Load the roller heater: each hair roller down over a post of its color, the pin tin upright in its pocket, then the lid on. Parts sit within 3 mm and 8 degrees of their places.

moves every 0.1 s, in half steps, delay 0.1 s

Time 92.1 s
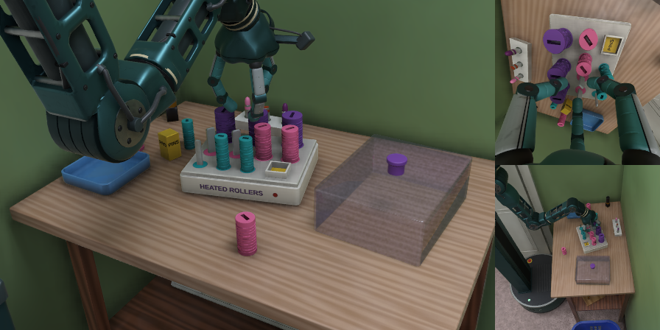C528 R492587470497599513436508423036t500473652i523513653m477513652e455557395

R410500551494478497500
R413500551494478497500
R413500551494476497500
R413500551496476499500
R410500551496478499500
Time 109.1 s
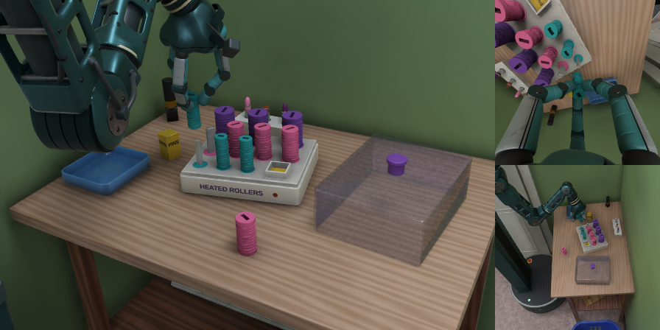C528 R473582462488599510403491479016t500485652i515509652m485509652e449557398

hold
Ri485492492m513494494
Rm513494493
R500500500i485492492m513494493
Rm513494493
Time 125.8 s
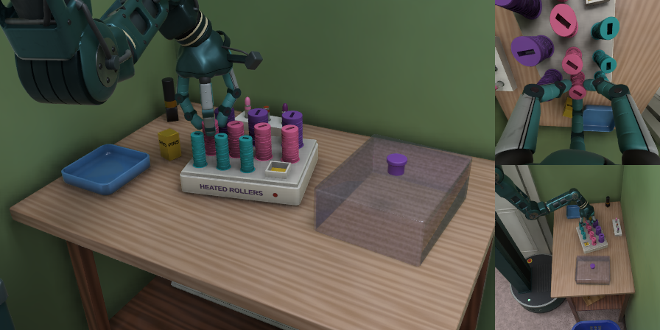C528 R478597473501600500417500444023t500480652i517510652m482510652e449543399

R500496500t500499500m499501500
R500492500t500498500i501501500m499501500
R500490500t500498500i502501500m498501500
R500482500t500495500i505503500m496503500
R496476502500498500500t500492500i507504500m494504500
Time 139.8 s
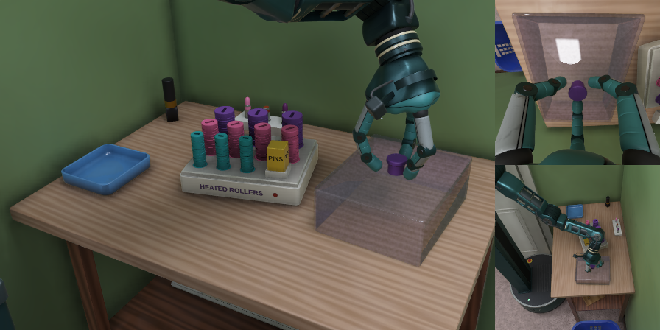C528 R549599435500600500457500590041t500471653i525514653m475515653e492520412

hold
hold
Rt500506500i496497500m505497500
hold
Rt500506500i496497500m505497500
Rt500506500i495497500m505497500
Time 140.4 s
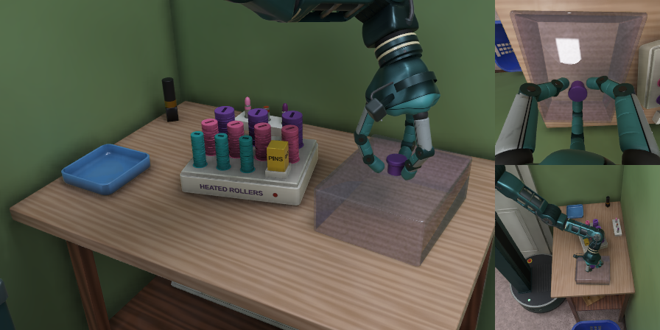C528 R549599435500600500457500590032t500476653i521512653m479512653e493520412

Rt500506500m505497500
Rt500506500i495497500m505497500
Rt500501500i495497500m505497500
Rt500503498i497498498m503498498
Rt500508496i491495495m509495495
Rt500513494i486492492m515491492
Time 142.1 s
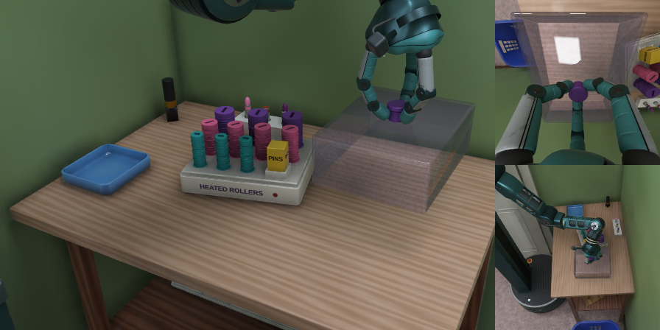C528 R548576435501600500453500589019t500484652i516509652m485509652e488525410

R441478538500442500500
R438490538500438500500
R438498538500438500500
R439500540501438501500
R439500540500438503500
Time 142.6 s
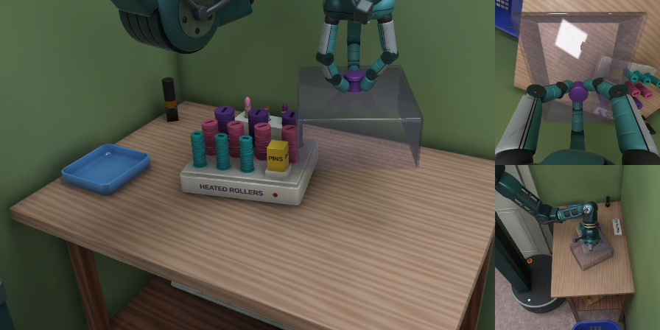C528 R532569445501600500415501553019t500484652i516509652m485509652e475533408

R439500540499438501500
R438500538500438500500
R438500538501440501500
R438500538501440501500
R439500540501438501500
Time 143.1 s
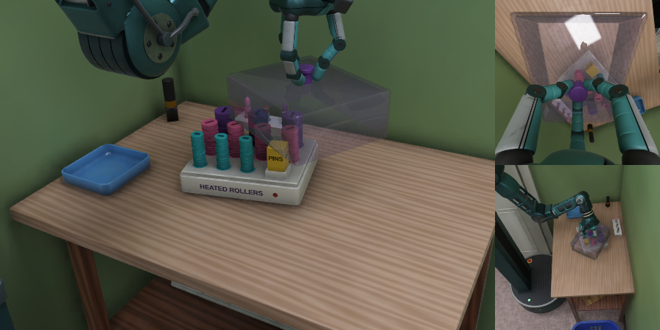C528 R515570456500600499400500496019t500484652i516509652m485509652e464538405

R441500538501438501500
R442500537501440501500
R448504533500448500500
R456506527500458500500
R471506517501472501500
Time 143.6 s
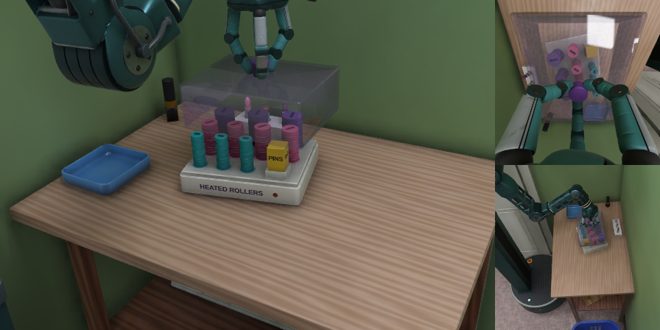C528 R499570466500600499418500443019t500484652i516509652m485509652e458540402

R483508509501484501500
R493506505501492501500
hold
hold
hold
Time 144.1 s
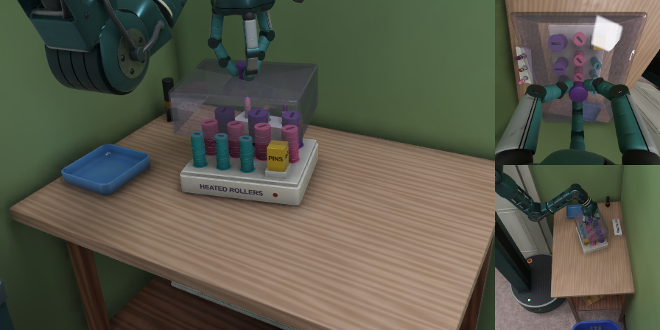C528 R495572469500600500428500431019t500484652i516509652m485509652e457541402

hold
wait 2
R500506500
R501516501
R501528501501500499500
R500536500
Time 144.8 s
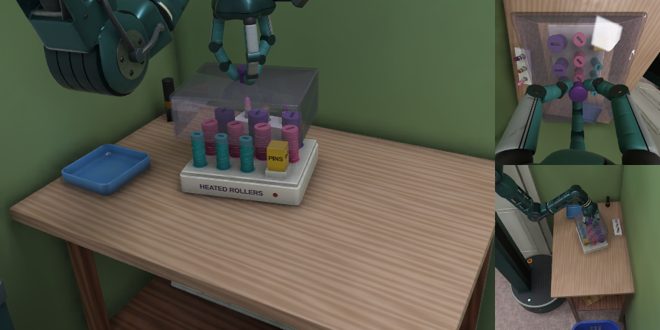C528 R495574469500600500428500431019t500484652i516509652m485509652e457541401

R499542499
R499544499
R500538500
R500528500
R500520500
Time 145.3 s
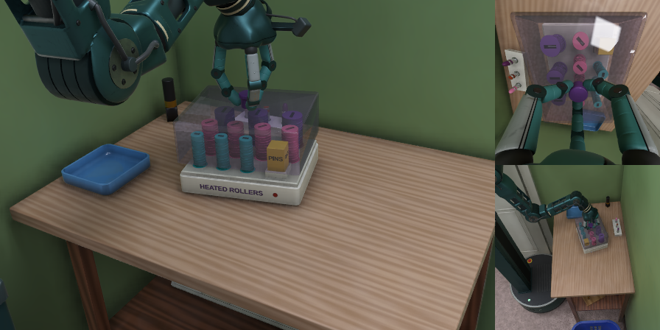C528 R495585469500600501428501431019t500484652i516509652m485509652e455542398

R500514500
R500510500
R500508500
R500508500
R500506500
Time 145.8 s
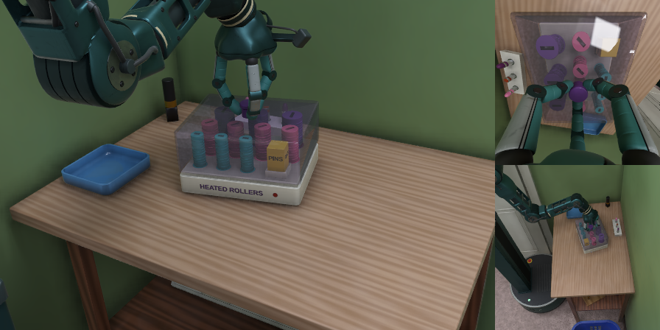C528 R495589469500600501428501431019t500484652i516509652m485509652e455543397

R500506500
R500504500
R499504499
hold
R500502500
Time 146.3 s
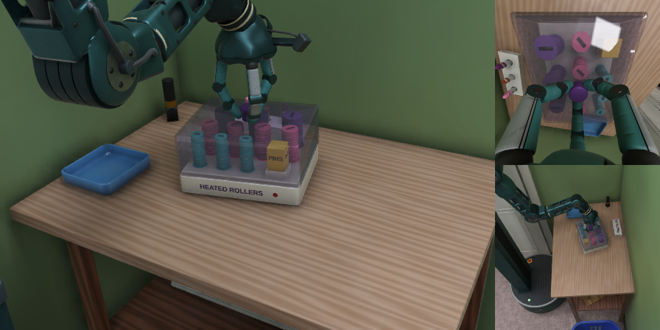C528 R495590469500600501428501431019t500484652i516509652m485509652e454543397

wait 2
Rt500509496i488492494m512493494
R500500500t500503499i496497498m504498498
R500498500t500499500i501500500m499500500
R500498500t500499500i501501500
R500496500t500498500i501501500m499501500
R500494500t500498500i502501500m498501500
R500486500t500494500i504503500m495503500
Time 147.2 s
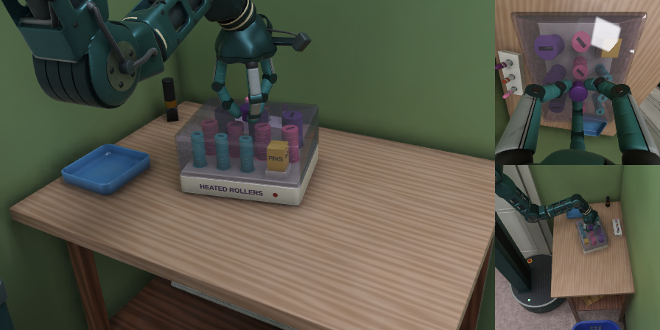C528 R495590469500600501428501431023t500481653i518511653m483510653e455543397

R500474497t500489500i509505500m491505500
R498452496i508505500m492505500
R494438489i504503500m495503500
R482444470
R472464450
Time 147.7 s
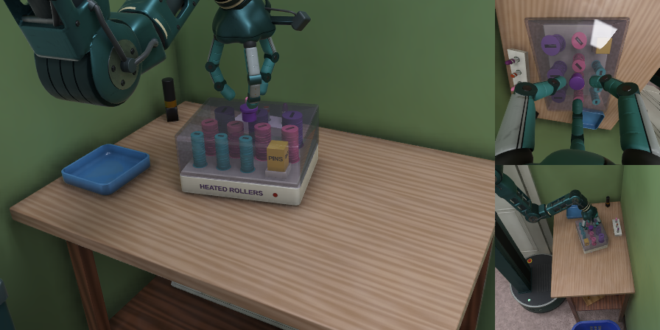C528 R494580468500600501427501431044t500470653i527516653m474515653e455542398

R469482445
R472494447
R478500461
R488502478
R495502490
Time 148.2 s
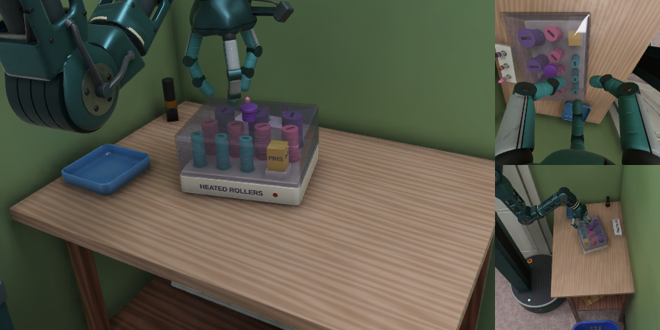C528 R487575454501600501428501431045t500469653i527516653m473515653e450545387

hold
hold
hold
hold
hold
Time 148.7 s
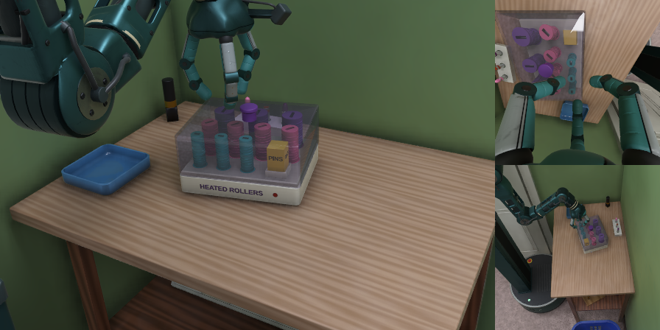C528 R487575453500600501428501431045t500469653i527516653m473515653e449546386

hold
hold
hold
hold
hold
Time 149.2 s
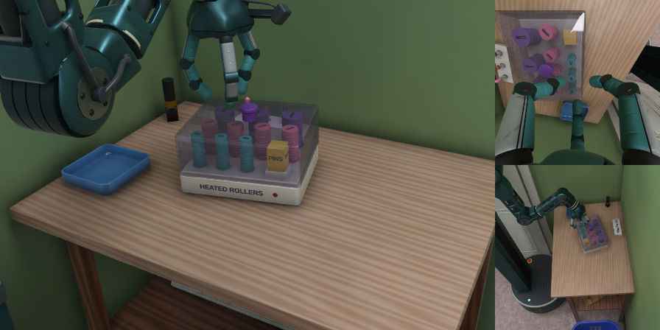C528 R487575453500600501428501431045t500469653i527516653m473515653e449546386

done
